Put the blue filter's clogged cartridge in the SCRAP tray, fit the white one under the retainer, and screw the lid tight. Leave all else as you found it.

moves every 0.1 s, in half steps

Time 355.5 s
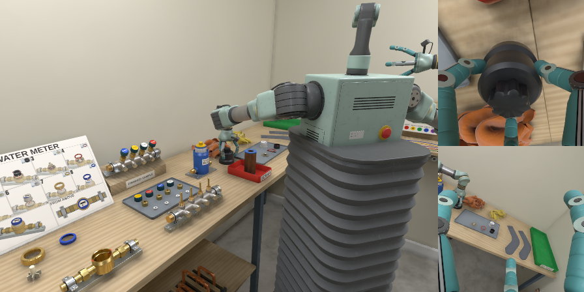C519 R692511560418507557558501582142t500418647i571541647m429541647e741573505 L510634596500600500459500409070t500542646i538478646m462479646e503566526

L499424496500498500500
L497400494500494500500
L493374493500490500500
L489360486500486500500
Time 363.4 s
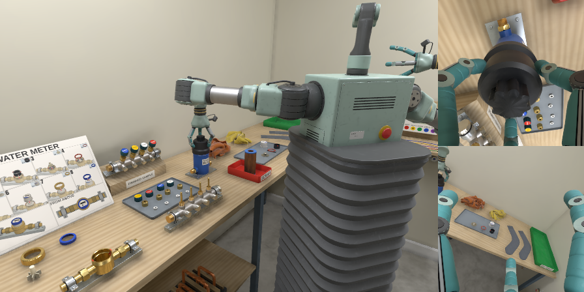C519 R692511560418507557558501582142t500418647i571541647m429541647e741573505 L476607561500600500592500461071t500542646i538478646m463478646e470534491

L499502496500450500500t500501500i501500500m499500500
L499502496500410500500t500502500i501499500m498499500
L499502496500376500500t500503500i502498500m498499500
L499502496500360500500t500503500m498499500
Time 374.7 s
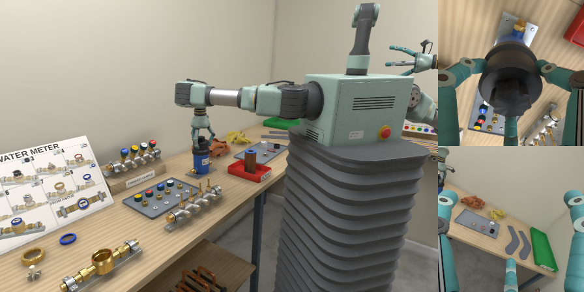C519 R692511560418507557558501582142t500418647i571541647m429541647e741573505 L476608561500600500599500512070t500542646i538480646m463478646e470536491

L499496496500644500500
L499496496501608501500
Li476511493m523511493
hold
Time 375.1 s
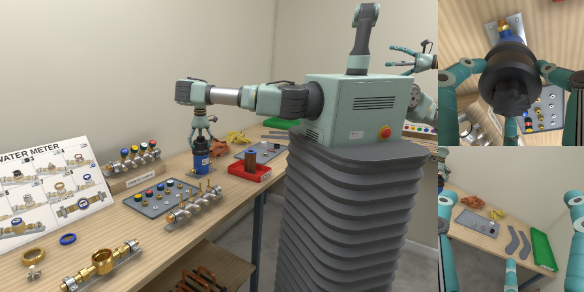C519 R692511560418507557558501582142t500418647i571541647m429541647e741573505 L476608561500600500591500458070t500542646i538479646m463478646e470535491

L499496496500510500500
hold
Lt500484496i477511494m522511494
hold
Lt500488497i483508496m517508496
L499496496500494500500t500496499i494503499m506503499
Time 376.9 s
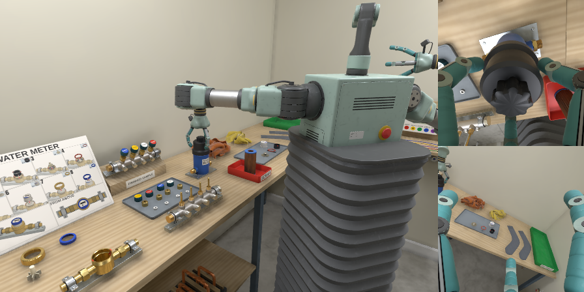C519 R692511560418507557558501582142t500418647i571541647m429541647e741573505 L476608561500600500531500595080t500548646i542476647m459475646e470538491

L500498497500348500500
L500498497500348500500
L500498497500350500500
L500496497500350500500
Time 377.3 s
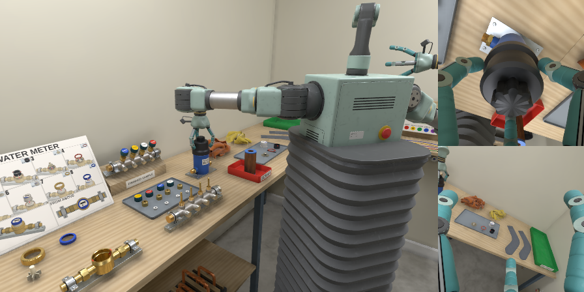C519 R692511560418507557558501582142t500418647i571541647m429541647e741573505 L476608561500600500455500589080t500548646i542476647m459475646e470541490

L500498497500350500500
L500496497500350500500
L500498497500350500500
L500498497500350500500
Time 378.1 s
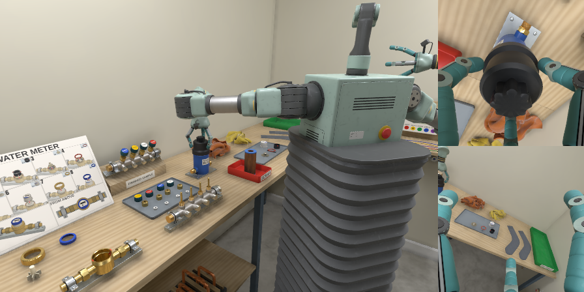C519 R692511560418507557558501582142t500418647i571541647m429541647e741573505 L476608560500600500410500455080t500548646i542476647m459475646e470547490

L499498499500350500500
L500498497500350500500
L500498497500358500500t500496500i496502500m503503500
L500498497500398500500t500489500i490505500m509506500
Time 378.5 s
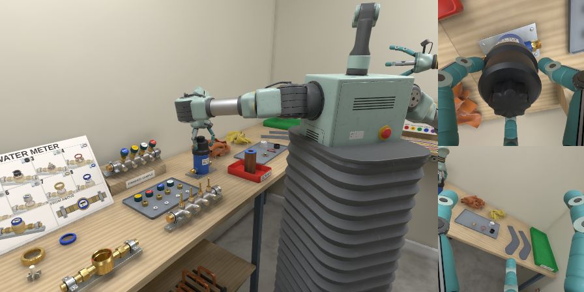C519 R692511560418507557558501582142t500418647i571541647m429541647e741573505 L476608560500600500467500406080t500548646i542476647m459476646e470550490

L500498497500450500500t500492500i490505499m510506499
L500498497500522500500t500484497i478512494m522513494
L499498499500580500500t500474491i465519485m536521485
L499498499500620500500t500471490i462521483m539522483
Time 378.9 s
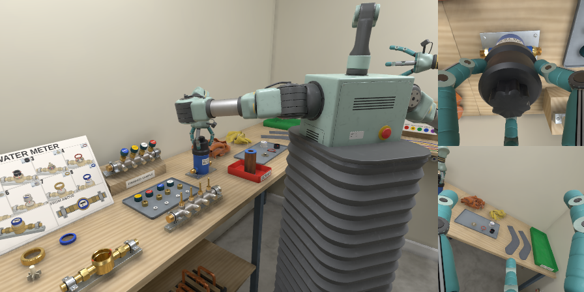C519 R692511560418507557558501582142t500418647i571541647m429541647e741573505 L476608561500600500475500403071t500542646i538479646m461478646e470550490

L500498497500638500500
L500498497500646500500
L501496499500648500500
L501496499500650500500m539520483
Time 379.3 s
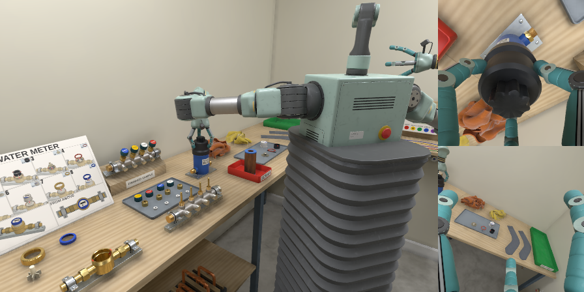C519 R692511560418507557558501582142t500418647i571541647m429541647e741573505 L476608561500600500417500444070t500542646i538479646m461479646e470547490

L501496499500650500500
L503496497500650500500
L503498497500650500500
L503496497500650500500
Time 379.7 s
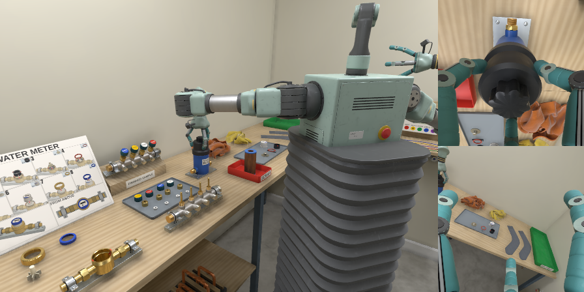C519 R692511560418507557558501582142t500418647i571541647m429541647e741573505 L476608561500600500402500518070t500542646i538479646m461479646e470544490

L504498496500650500500
L503496494500650500500
L503496494500650500500m540519483
L503496494500648500500
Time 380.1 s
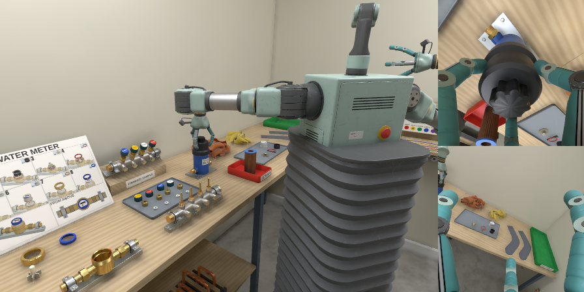C519 R692511560418507557558501582142t500418647i571541647m429541647e741573505 L476608561500600500442500582070t500542646i538479646m461479646e470542490

L503498494500648500500
L501498493499648501500
L501498493499650501500
L501496493499650501500
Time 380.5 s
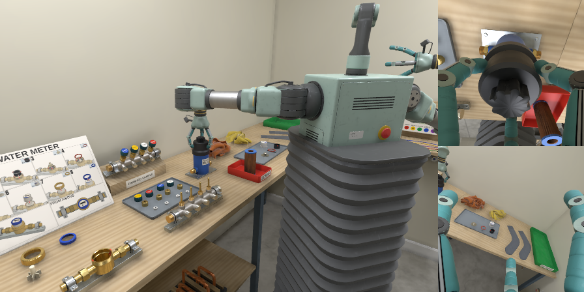C519 R692511560418507557558501582142t500418647i571541647m429541647e741573504 L476608561500600500515500599070t500542646i538480646m462479646e470540491

L500496494500650500500
L499496493500650500500
L499496493500650500500
L499498493500650500500
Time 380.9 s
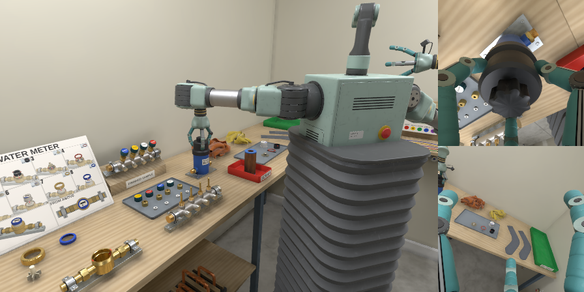C519 R692511560418507557558501582142t500418647i571541647m429541647e741573505 L476608561500600500580500559070t500542646i539480646m462478646e470537491

L497498494500650500500
L497498494500648500500
L497498494500642500500i462519484m539518484
L497496494500606500500
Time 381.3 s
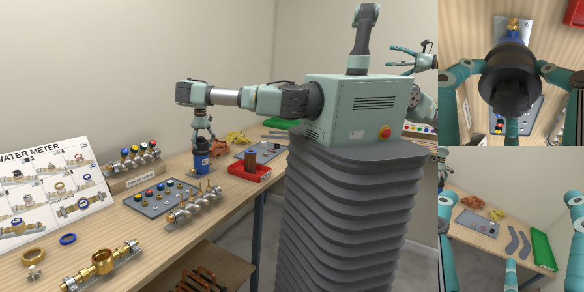C519 R692511560418507557558501582142t500418647i571541647m429541647e741573505 L476608561500600500599500488070t500542646i537478646m461480646e470535491

L497496494500566500500i464522484m541515484
Li468529483m544509483
Li471534483m546505483
Li473536483m547502483
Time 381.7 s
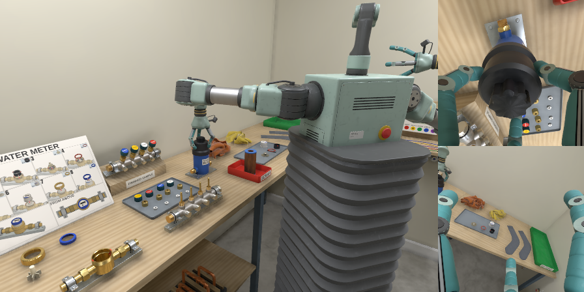C519 R692511560418507557558501582142t500418647i571541647m429541647e741573505 L476608561501600500593499463069t500540645i531470646m458488646e470535491

Li473538483m547501483
Lt500480495i476530488m538502489
Lt500493498i491509498m512503498
Lt500501500i500499500m499500500
Lt500502500i502499500m498499500
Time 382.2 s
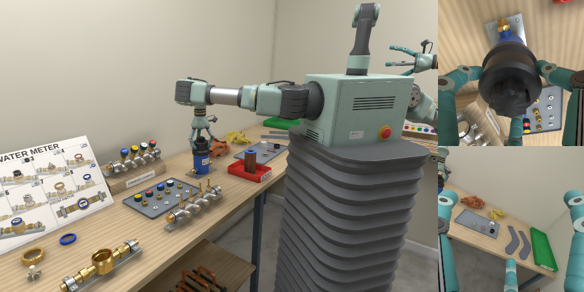C519 R692511560418507557558501582142t500418647i571541647m429541647e741573505 L476608561501600500593499462072t500543646i533469646m457488646e470535491

Lt500502500i503499500m498497500
Lt500503500i503499500m497497500
Lt500507500i508500500m497492500
Lt500508501i509504501m499491501
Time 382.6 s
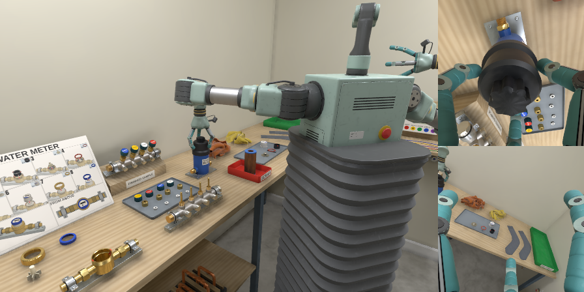C519 R692511560418507557558501582142t500418647i571541647m429541647e741573505 L476608560500600500592500460082t500548646i538468646m454483646e470535491

Lt500505501i507505501m500491501
L501498499i504505501m501494501
L501496499t500503500i505501500m498495500
L501480499t500512500i511496500m490492500
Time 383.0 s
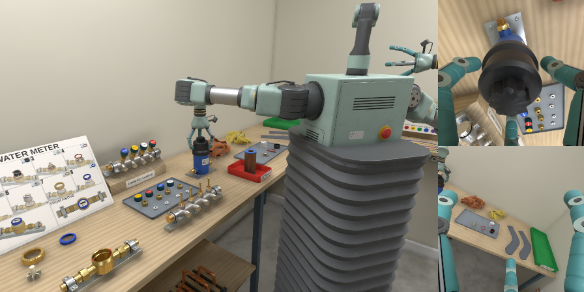C519 R692511560418507557558501582142t500418647i571541647m429541647e741573505 L476608560500600500592500460089t500553647i545473647m454474647e470535491

L500460497t500518500i517492500m484490500
L500430497t500516500
L500406497503502503500t500509500
L503390494507510507500
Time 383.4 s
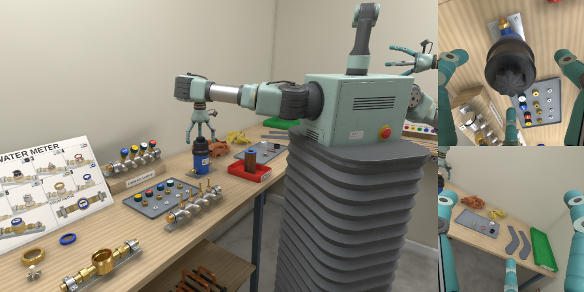C519 R692511560418507557558501582142t500418647i571541647m429541647e741573505 L476598561500600501591500460123t500570647i560465647m440466647e470531490

L507386490514518514500
L511394483521526519500
L516406476524530521500
L523420466522528523500
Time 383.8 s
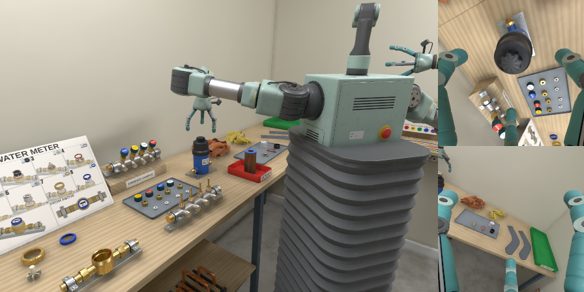C519 R692511560418507557558501582142t500418647i571541647m429541647e741573505 L477583559491599511585513449124t500571647i561465647m439465647e468524484

L530434459520526523500
L533452456515520519500
L531470458511516514500
L523484469
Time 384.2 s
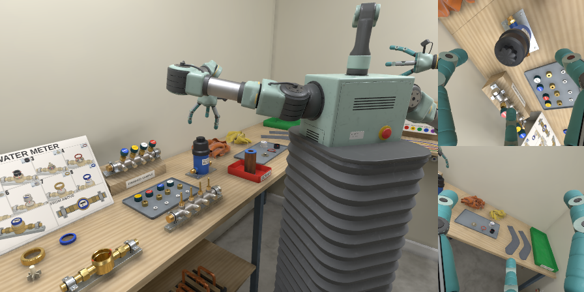C519 R692511560418507557558501582142t500418647i571541647m429541647e741573505 L482576553483596521577526442124t500571647i561465647m439465647e466522475

L513492482503504503500
hold
hold
hold
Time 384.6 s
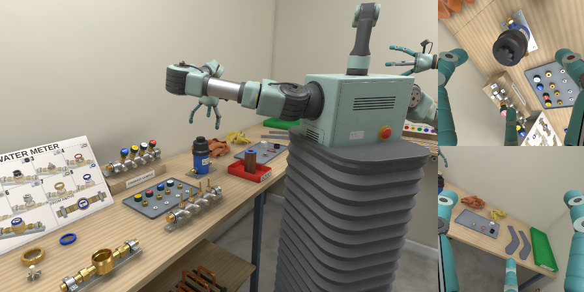C519 R692511560418507557558501582142t500418647i571541647m429541647e741573505 L483575552483596522576527441124t500571647i561465647m439465647e466522473

hold
hold
hold
hold
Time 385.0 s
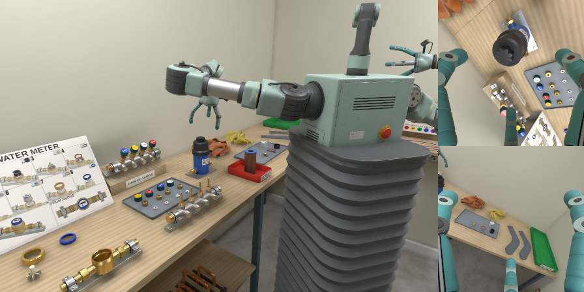C519 R692511560418507557558501582142t500418647i571541647m429541647e741573505 L483575552483596522576527441124t500571647i561465647m439465647e466522473

hold
hold
hold
hold
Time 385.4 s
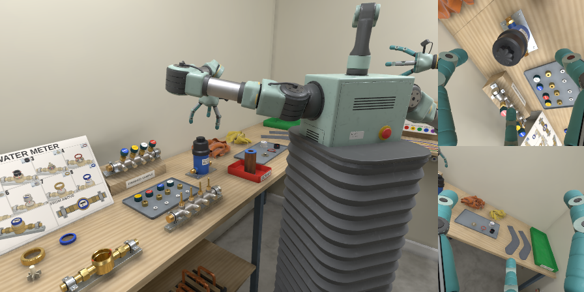C519 R692511560418507557558501582142t500418647i571541647m429541647e741573505 L483575552483596522576527441124t500571647i561465647m439465647e466522473

done
